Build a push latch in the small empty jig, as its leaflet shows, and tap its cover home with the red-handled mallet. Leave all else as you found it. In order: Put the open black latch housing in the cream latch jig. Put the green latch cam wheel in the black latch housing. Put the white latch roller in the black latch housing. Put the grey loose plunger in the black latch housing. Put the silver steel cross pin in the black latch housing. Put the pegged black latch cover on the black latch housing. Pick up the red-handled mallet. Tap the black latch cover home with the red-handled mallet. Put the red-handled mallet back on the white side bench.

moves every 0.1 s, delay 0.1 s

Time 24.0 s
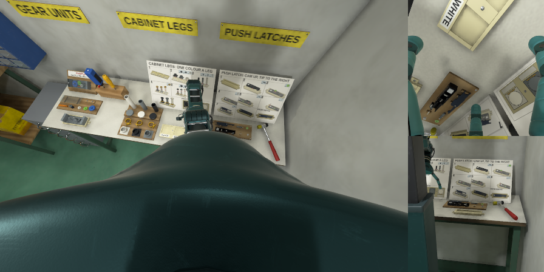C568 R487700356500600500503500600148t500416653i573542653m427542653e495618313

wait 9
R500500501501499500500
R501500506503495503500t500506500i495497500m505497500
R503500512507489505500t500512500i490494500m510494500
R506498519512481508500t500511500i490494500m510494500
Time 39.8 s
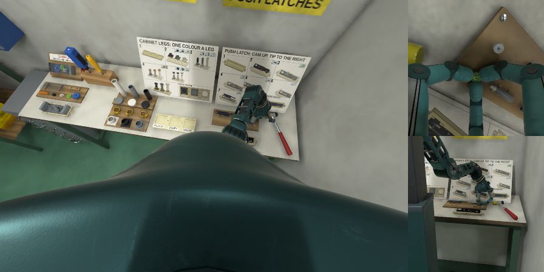C568 R573692358500600500400500499011t500486636i512507636m488507636e526625300

R493486491
R484481479
R475480468i498499499m502499499
R467484457
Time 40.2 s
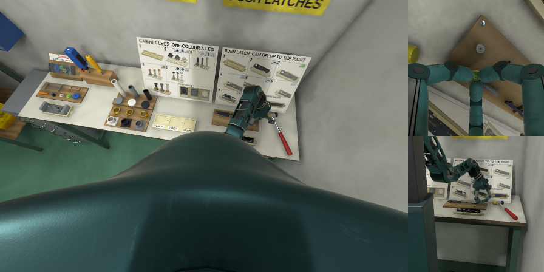C568 R568686352500600500400500499011t500486636i511507636m488507636e522629295

R463489453499501500500
R464495454
R468500460499501501500
R476505469
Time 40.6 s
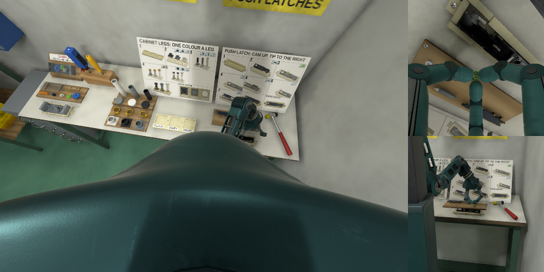C568 R554682334501600500400501500011t500486636i511507636m488507636e512639277

R485508480
R493506491500501500500
R498503497
hold
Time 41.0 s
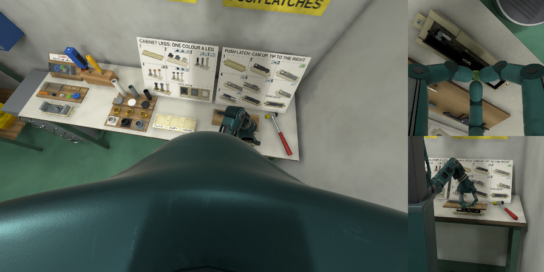C568 R548684327500600500400500501011t500486636i511507636m488507636e507642267

hold
R500503500
R500507500
R501509500
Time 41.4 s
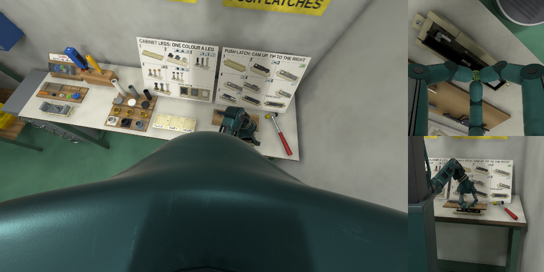C568 R548685327500600500400500501011t500486636i511507636m488507636e507642267

R501507500
R500505500
R500504500i499498499m501498499
Ri499498499m501498499
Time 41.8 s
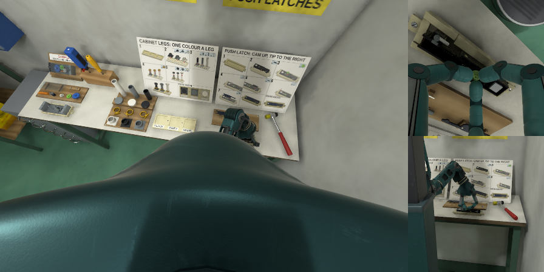C568 R549688326500600500400500501011t500486636i511507636m488507636e507642266

Ri499498499m501498499
Ri499498499m501498499
Ri499498499m501498499
Ri499499499m501499499
Ri500499500m500499500
Rt500499500i501500500m499500500
Rt500498500i501501500m499501500
Rt500497500i502501500m498501500
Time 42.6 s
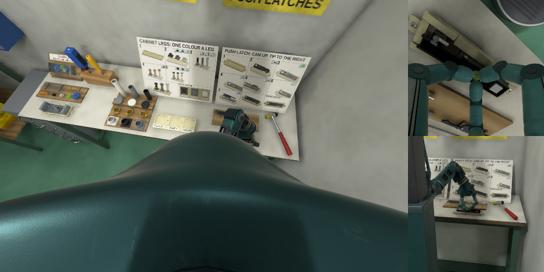C568 R549688327500600500400500501011t500486636i511507636m488507636e507643266

Rt500497500i503502500m497502500
Rt500496500i504503500m496503500
Rm496503500
hold
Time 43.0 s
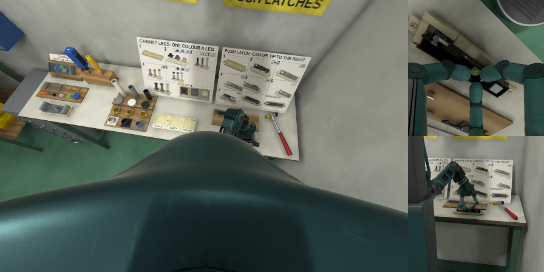C568 R549688326500600500400500501016t500483636i513508635m486508635e507643266

Rm499500500
hold
Ri501500501m500500501
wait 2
R505492504
R512484510t500503499i496498498m504498498
